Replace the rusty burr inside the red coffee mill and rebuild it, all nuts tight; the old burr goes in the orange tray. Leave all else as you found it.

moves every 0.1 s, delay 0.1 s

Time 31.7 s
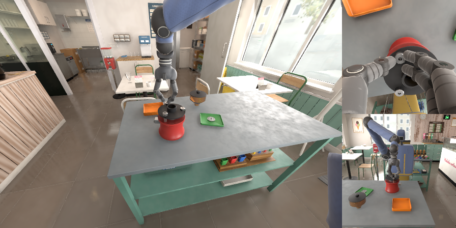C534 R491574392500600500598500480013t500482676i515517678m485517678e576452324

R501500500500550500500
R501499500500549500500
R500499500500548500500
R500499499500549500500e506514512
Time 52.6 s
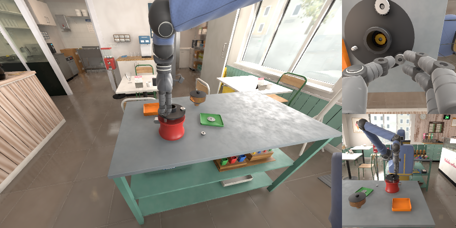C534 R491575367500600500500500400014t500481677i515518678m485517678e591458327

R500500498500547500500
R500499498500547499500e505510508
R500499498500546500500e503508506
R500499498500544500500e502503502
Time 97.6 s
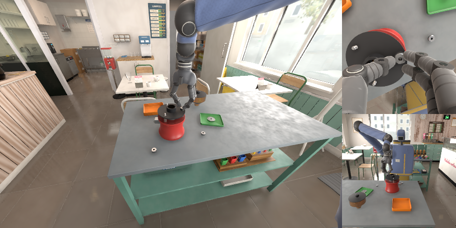C534 R513574378500600500587500450014t500481677i515517678m485517678e607462324

R500499500500547500500e502504503
R499499499500545500500e501502502
R499499499500544500500
R500499499500544500500e504509506
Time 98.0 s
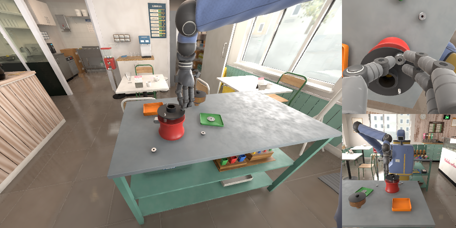C534 R513574378500600500532500405014t500481677i515517678m485517678e608464325

R501499499500545499500
R501498499500546500500
R500499498500546500500e506510506
R500499498500547500500
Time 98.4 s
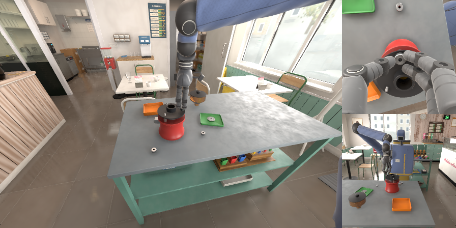C534 R514574379500600500464500407014t500481677i515517678m485517678e610468328

R499499498500546500500e504508506
R500499498500546500500
R500499498500546500500
R500499498500546500500e503508505
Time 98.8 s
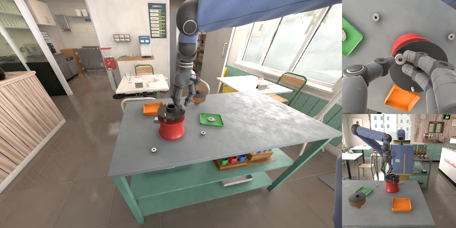C534 R514574378500600500416500446014t500481677i515517678m485517678e612472330

R499498497500547500500
R498498497500546500500
R499499498500544500500e502508505
R499500498500543500500e499497498
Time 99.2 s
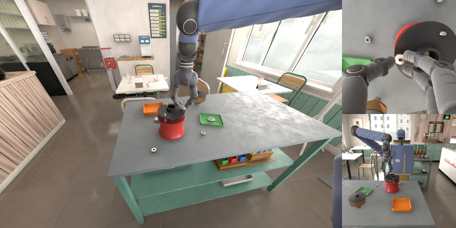C534 R514574378500600500401500514014t500481677i515517678m485517678e613475332

R498499497500543500500e497491494
R498498497500543500500
R499500498500536500500t500501500i500499500m500499500e502505503
R500506499500519500500t500504499i500498499m500497499e501502501
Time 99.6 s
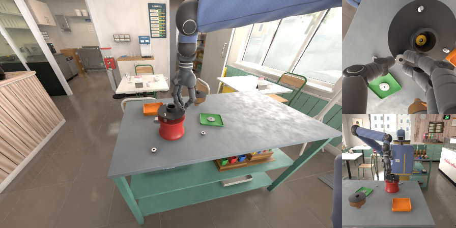C534 R514574377500600500437500578014t500481677i515517678m485517678e612473331

R499508499t500502500i500498500m500498500e500500500
R498505498500500500500t500502499m500498499
R499501498t500504498i500497499m500496499
hold
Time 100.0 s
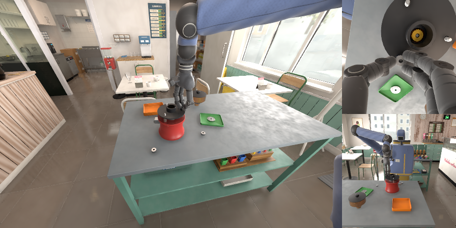C534 R514577377500600500452500588010t500483676i515516678m485516678e612473331

hold
R499501499500480500500t500503499e500499499
R500501499500460500500
R500500499500453500500m500498499e499495496
R500501500500452500500
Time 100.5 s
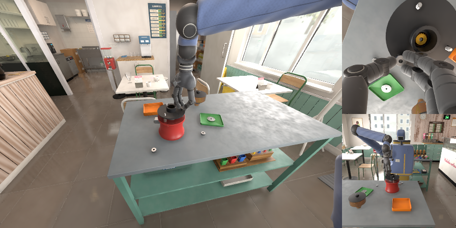C534 R514577377500600500429500570009t500484676i515516677m485515678e612472330

R499501499500452500500e496494496
R499500499500452499500
R499500499500453499500e495494497
R499501500500452500500
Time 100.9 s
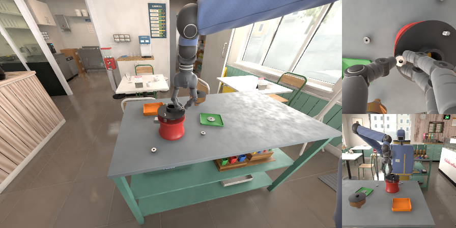C534 R514577378500600500400500506009t500484676i515516677m485515677e610468327

R499501499500452500500e497494496
R499500499500453500500
R498500499500453500500e494493496
R498501499500452499500
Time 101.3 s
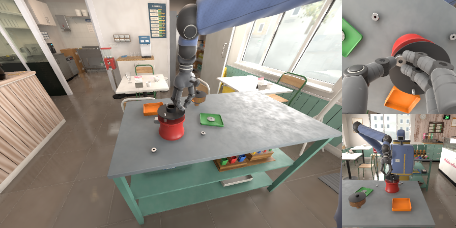C534 R514577378500600500421500439009t500484676i515516677m485515677e608465325

R498501499500452499500e493492496
R498500498500451500500
R498501498500451500500e495493495
R498501498500451500500
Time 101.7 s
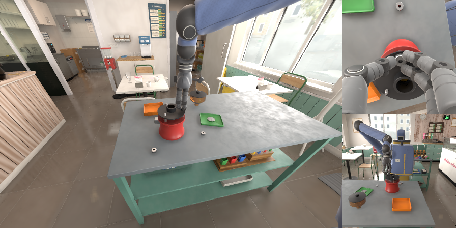C534 R514577379500600500472500404009t500484676i515515677m485514677e606461323

R498500498500450500500e493492494
R498500498500450500500
R498501497500450500500e492491494
R499501497500450500500
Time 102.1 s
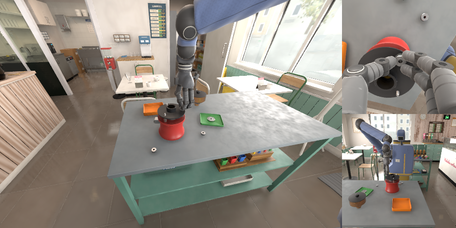C534 R513577379500600500553500415009t500483676i515515677m485514677e602456319

R499500497500450500500
R499500497500451500500t500505499m500500501e492492493
R499501497500451500500
R499500497500450500500e491491492
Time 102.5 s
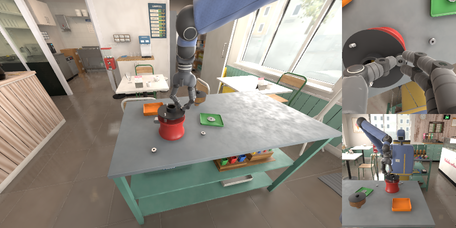C534 R513577378500600500597500474009t500483676i515515677m485514677e599452315

R500501497500451500500
R500501497501451500500
R500499497500455500500t500502499
R500495498500473500500t500501500i500499500
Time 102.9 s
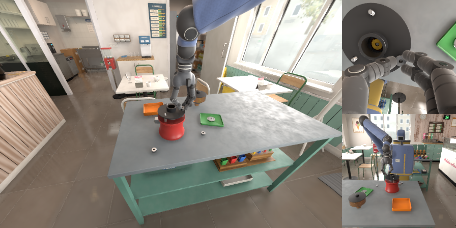C534 R513576378500600500592500538009t500484676i515516677m485515678e595447311

R500491499500495500500t500499500i500501500m500501500e507505504
R499493499500520500500t500498500i500502500e525527524
R499497500500538500500t500496500i500501500m500502500e531540536
R500499502500546500500i500501500m500502500
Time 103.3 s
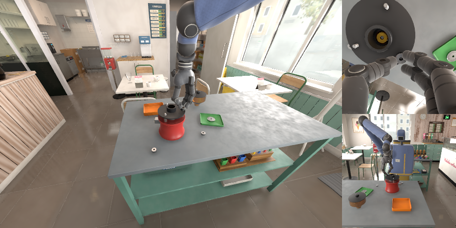C534 R513574377500600500583500555009t500484676i515516677m485515678e599451314

R498499501500548499500i500501501
R497498498500548499500t500499501
R498498498500547500500e506511509
R500499500500548500500
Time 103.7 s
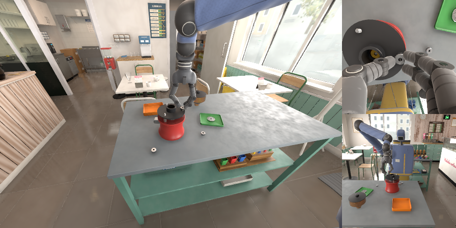C534 R513574378500600500599500487014t500481676i515517678m485517678e605460322

R500500501500548500500
R500500500500548500500e504511508
R500499500500546499500e502505503
R500498499500544499500e500501501
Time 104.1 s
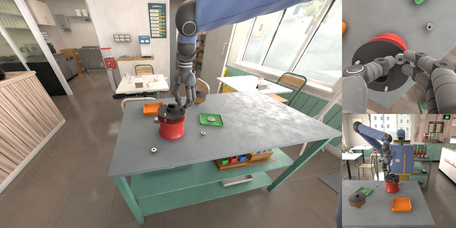C534 R513574378500600500564500423014t500481677i515518678m485517678e608464325

R500498499500544500500t500499500i500501500m500502500
R500499499500544500500t500496500i500504500m500504500e505508505
R501500499500545500500
R500500499500539500500
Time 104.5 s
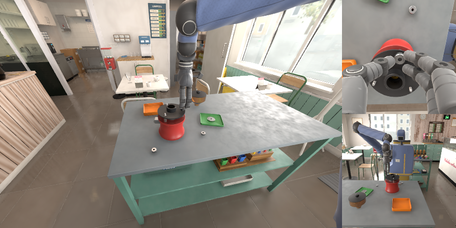C534 R514574379500600500501500400016t500480677i515518678m485519678e609466326

R499504498500521500500
R499507498
R499508499e499502503
R499506499t500506500i500495500m500495500e499501502
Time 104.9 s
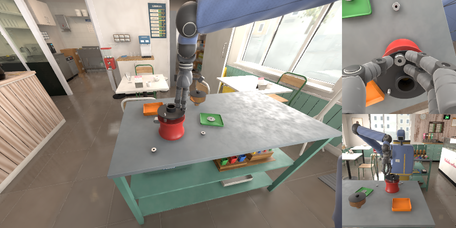C534 R514576378500600500465500406022t500477677i515521678m485521678e610469328

Re501503502
R499499499500500500500t500506500i500495500
Rt500500499i500495500m500499500
R499499498t500506498i500497499m500496499
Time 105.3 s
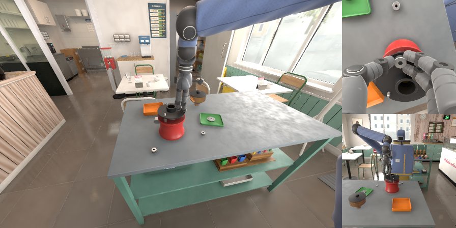C534 R514578379500600500465500406015t500480678i515518678m485518678e610469329

Rt500511495i500493497m500491497
Rt500514495
Rt500512495
Rt500512495m500491496
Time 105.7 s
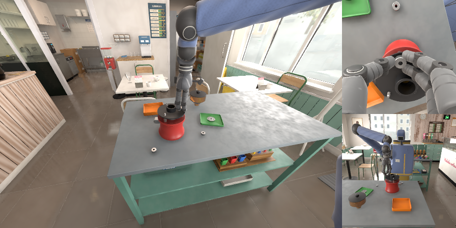C534 R514578378500600500465500406012t500482677i515515678m485517678e610469329

Rt500513495i500493497m500490496
Rt500514494i500492496m500489495
Ri500492497
hold
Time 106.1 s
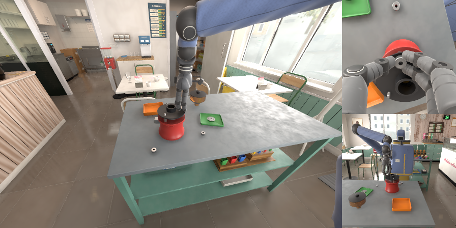C534 R514578378500600500465500406011t500482676i515515677m485517678e610469329

R499498499500493500500
R498498499500474500500
R498498498500459500500e496493496
R498498498500454500500
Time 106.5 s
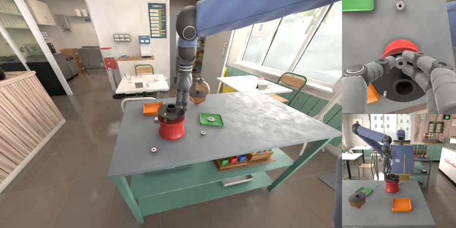C534 R514578379500600500475500403011t500483676i515515677m485517678e610469328

R498498498501453500500
R498499498500453500500e495492495
R498497497500460500500
R498494497500478500500
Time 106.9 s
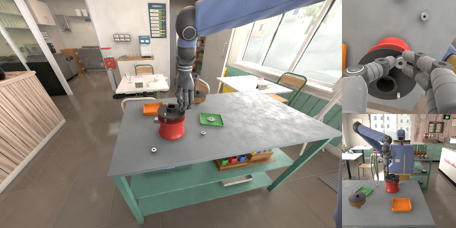C534 R513578379500600500543500410011t500482676i515515677m485517677e607465326

R499490498
R499485498
R501482497500502500500t500513495i500493497m500489496
R505482493500507500500t500509497i500495498m500492497
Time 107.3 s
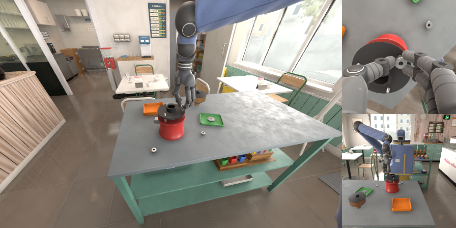C534 R513574378500600500566500425011t500483676i515515677m485517678e607462323

R512485485500515500500
R522491474500524499500e528502483
R529499467500530499500t500511496i500494498m500490497e535507482
R529509466500533500500t500513495i500493497m500489496e537514487
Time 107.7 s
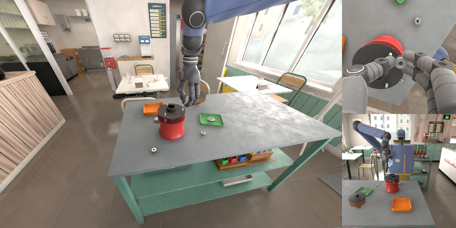C534 R519569372500600500548500412012t500482676i515515677m485517678e614461317

R523519472499533500500t500514495i500492497m500488496e532518494
R517531478499533500500e524522503
R512540484499533499500e518525511
R510546486499533499500e515527515
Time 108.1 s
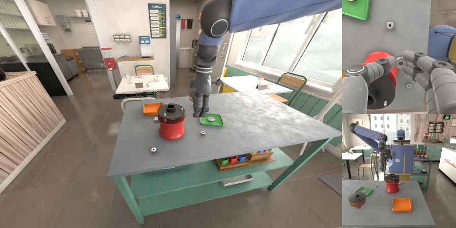C534 R529575361499600501505501400011t500483676i515515677m485518678e628469314

R509549487500533500500e514529516
R508550489500533500500e512529518
R506548491500532500500e508529519
R503542494500530500500e504526518
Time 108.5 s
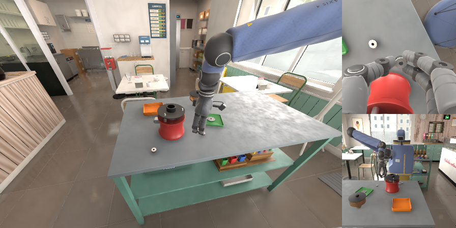C534 R534597355500600500456500410011t500483676i515515677m485518678e633480321

R501533497500524500500e502521515
R499524498500514500500e501516512
R499515498500506500500e502511507
R500509499t500512495
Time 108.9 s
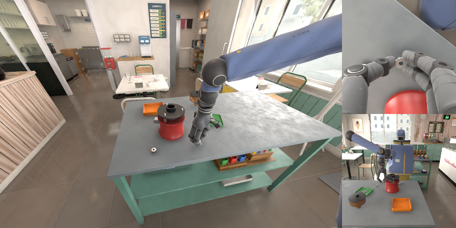C534 R535616353500600499423500436011t500483676i515515677m485518678e632489329

R500505499t500509496i500495498m500490496
hold
Rt500510496i500494498m500489496
R499500499t500511496i500492498m500488496
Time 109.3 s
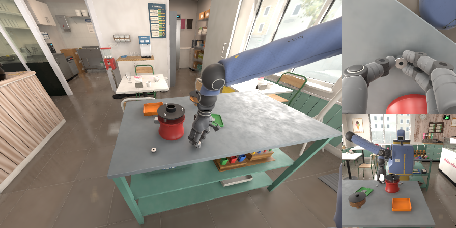C534 R535619353500600500422500438011t500483676i515516677m485518678e632490330

Rt500513495i500491497m500487495
Rt500508497i500495498m500492497
Rt500501500i500499500m500499500
R499499499t500499500i500501500m500501500
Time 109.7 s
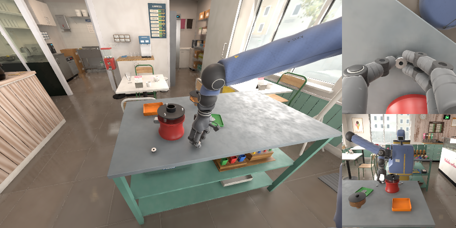C534 R535619353500600500422500438011t500483676i515516678m485518678e632490330

Rt500497500i500503500m500502500
Rt500497500i500504500m500503500
Rt500495500i500505500m500505500
Rt500493500i500506500m500506500
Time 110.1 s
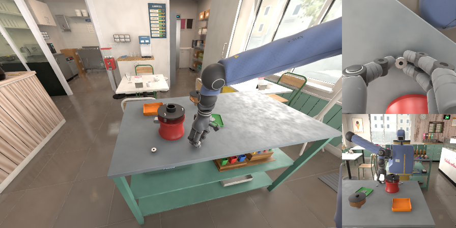C534 R535619353500600500422500438016t500481676i515518678m485520678e632490330

Rt500493500m500506500
Rt500494500m500505500
Rt500496500
R499497499t500498501
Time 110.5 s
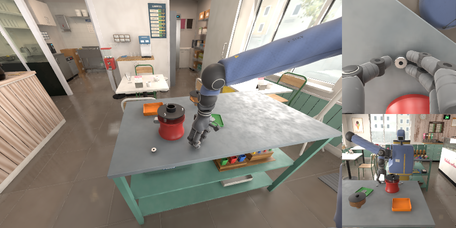C534 R535619353500600500422500437028t500474676i515524678m485525678e632490330

R499492499t500503500i500497500m500498500
R499482499t500504499i500498499
R499469499501499500500t500497500i500505500m500504500e507487485
R499458499501498500500t500485501i500516501m500514501e506481480
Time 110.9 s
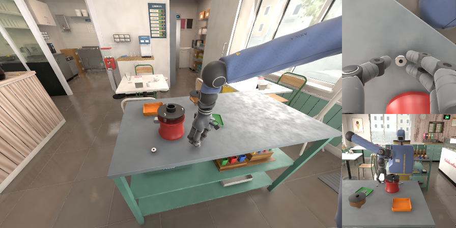C534 R535615353500600499422500437027t500474676i515523678m485525678e633489328

R498451499500497500500t500480501i500521501m500518501e505479478
R497449501499496500500m500514500e503479478
R496448502499495500500e500479479
R494450504500495499500e496480483
